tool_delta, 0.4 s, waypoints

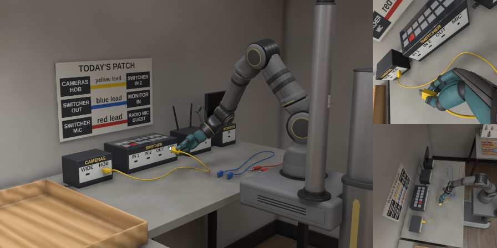R -33 409 1559, -70 23 -67, -30 76 58, 7, tips 12 30 104, 20 49 105, 6 49 105. Base. Camera 522, 0 20 98, 100 0 0

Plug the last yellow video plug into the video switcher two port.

R523558498497544552493t502518493i498491497m500492496 B500500500
